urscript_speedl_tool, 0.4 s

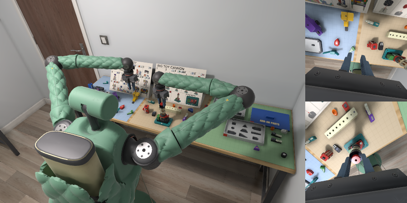R -23 881 1079, 2 100 1, 67 0 -74, 34. L -243 846 1244, 0 100 0, 86 0 -50, 27. Camera 1058, -6 62 78, 99 10 0

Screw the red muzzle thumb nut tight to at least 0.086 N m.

speedl(in_tool([0.000, -0.001, 0.001, 0.00, 0.00, -0.01]), a=5) # right
rq_move(255) # right
speedl(in_tool([0.000, 0.000, 0.000, 0.00, 0.00, 0.00]), a=5) # left
rq_move(192) # left
